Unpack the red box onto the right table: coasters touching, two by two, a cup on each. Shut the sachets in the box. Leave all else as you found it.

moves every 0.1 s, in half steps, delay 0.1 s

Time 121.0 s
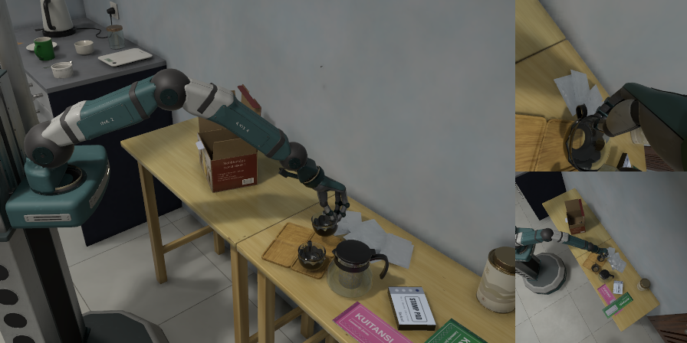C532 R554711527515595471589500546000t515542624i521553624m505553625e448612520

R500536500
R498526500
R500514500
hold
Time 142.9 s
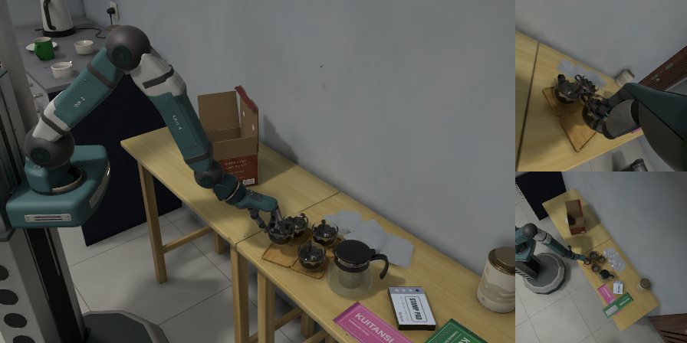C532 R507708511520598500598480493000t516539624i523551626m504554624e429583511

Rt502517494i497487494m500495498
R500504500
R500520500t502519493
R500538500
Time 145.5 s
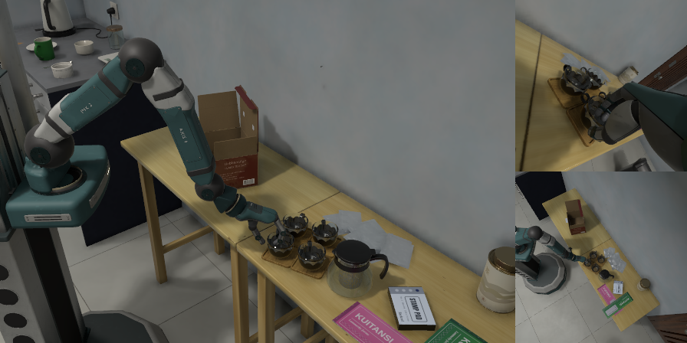C532 R507716511520598500598480493023t515528624i521565625m504565625e434589511

R492418499501500510500
R488410501500500518500
R482406500500498524500
R480404500499498526500
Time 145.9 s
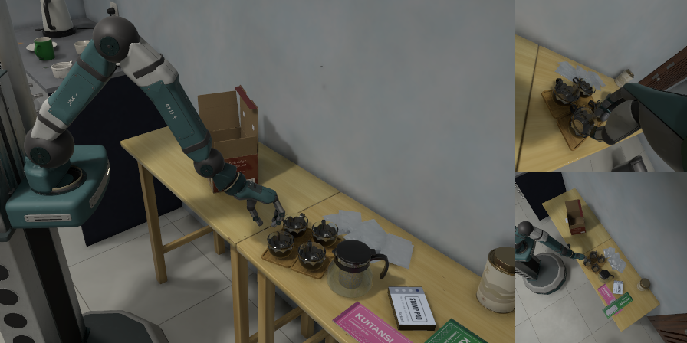C532 R505699511514599500599486493023t515528624i521565625m504565625e421577512

R484424500500498520500
R492462501
hold
hold
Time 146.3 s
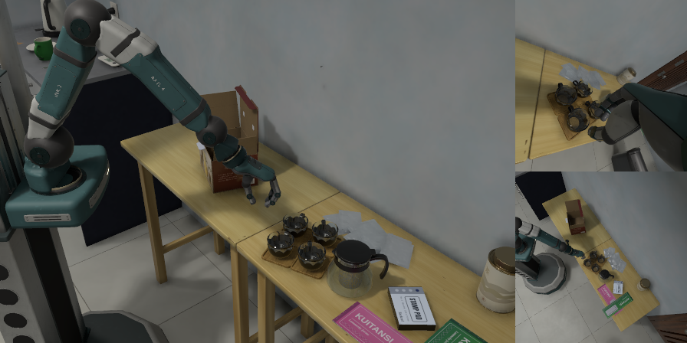C532 R501684511501600500600499494023t515528624i521565625m504565625e410570512

hold
B504500501
B516500503
B532500506
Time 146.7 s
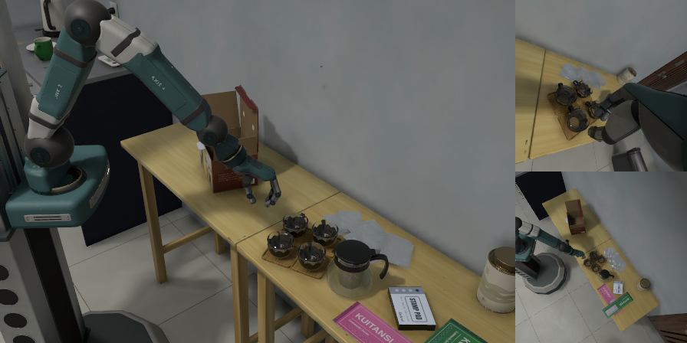C532 R502684511501600500600499494023t515528624i521565625m504565625e410570512

R506502501500500502500 B546500508
B554500510
B554500510
B548500510
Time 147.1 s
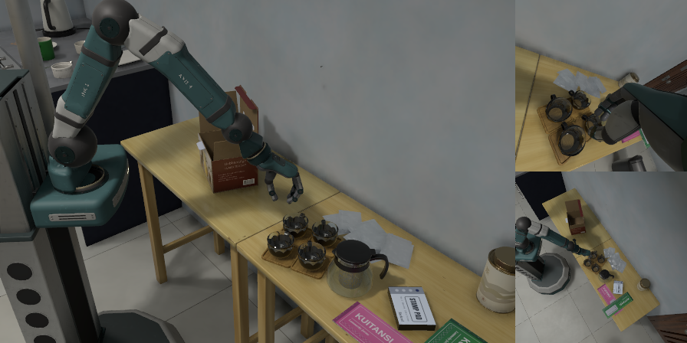C532 R519684515500600500600500497023t515528624i521565625m504565625e427570514

B536500507
B520500504
R496498500
hold
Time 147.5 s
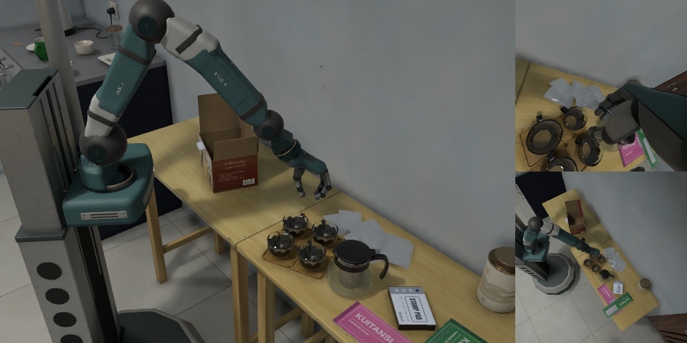C532 R535684519500600500600500499023t515528624i521565625m504565625e443570517

hold
hold
hold
hold
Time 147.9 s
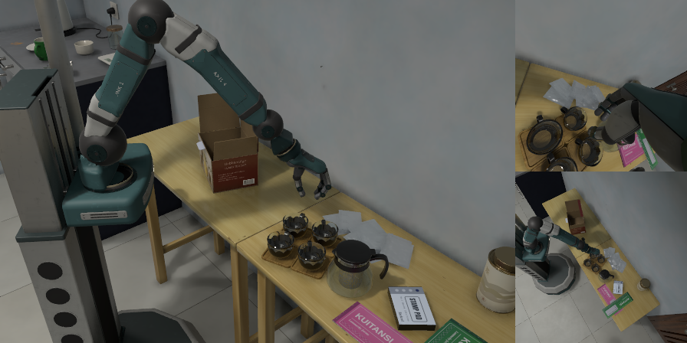C532 R534684519500600500600500499023t515528624i521565625m504565625e443570517

R546520501t500492500i500508500m500508500
R592542501t500481500i500520500m500520500
R614556502t500478500i500523500m500518501
R612554501m500516500
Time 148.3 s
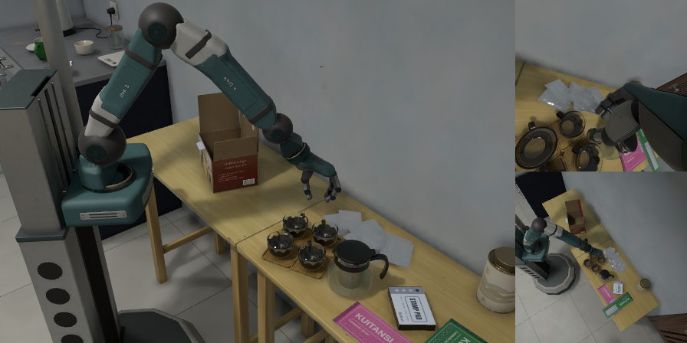C532 R543688519500600500600500499038t515520625i521574625m504574625e451575517

R612552501500498498500
R614554502
R616554502
R614552502
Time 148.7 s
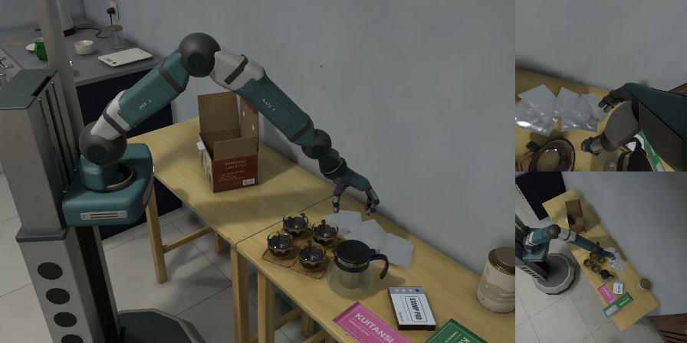C532 R567699520499600500600501499070t515505624i521590625m504589625e469592517

R612554501
R606552501
R568534501
hold
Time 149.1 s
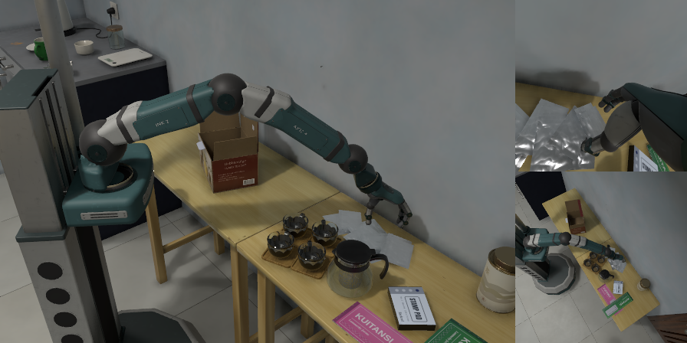C532 R590710520499600500600501500070t515504624i521590625m504590625e483616517

R502498498
hold
R502506498
R502528500
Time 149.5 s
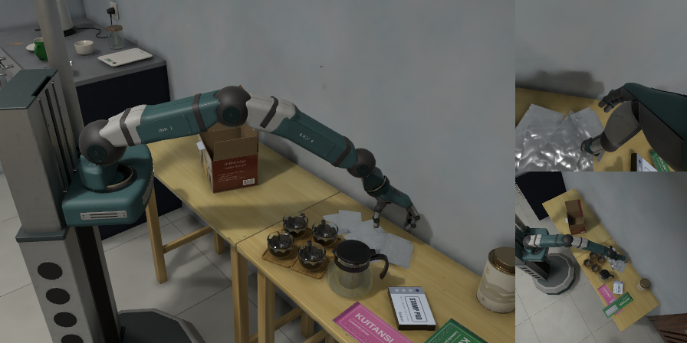C532 R593712520500600500600500499070t515504624i521590625m504590625e485621517

R500552500
R500562500
R500554500
R500540500
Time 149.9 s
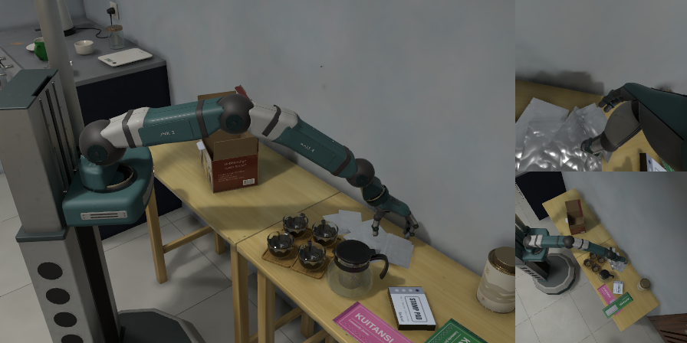C532 R593720520500600500600500499070t515504624i521590625m504590625e486627517

R500530500
R500518500
hold
hold
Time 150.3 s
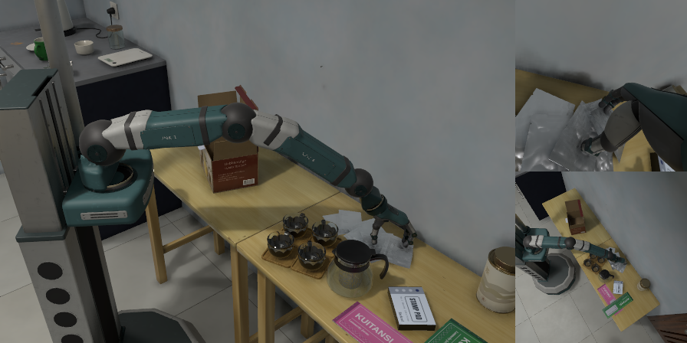C532 R593727520500600500600500499070t515504624i521590625m504590625e487631517

hold
Rt500506500i500494500m500495500
hold
Ri500494500m500495500
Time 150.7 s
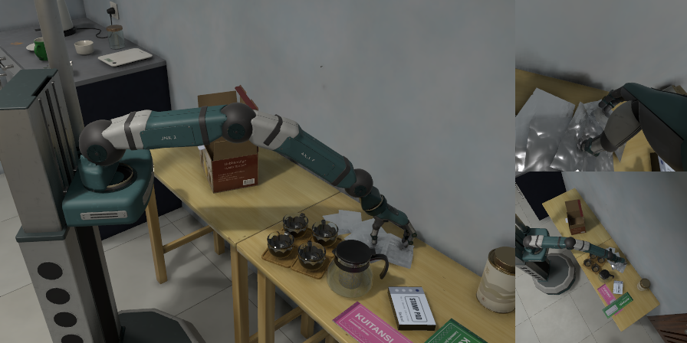C532 R593727520500600500600500499068t515505624i521589625m504589625e487631517

Rt500505500i500494500m500495500
Rt500504500m500495500
Rt500504500i500494500m500495500
Rt500504500i500495500m500495500
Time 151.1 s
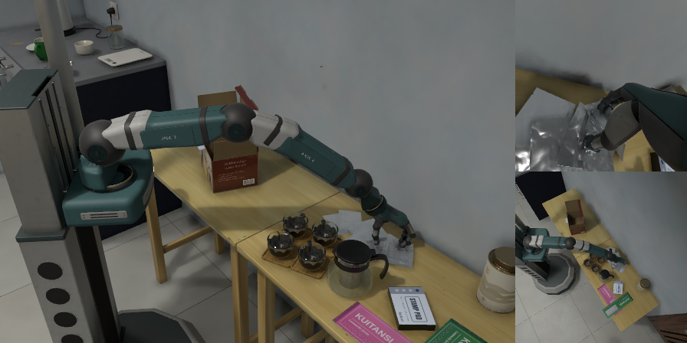C532 R593727520500600500600500499055t515512624i521581625m504583625e487631517

Rt500504500i500495500m500495500
Rt500504500i500495500m500496500
Rt500504500i500496500m500496500
Rt500504500i500496500m500496500
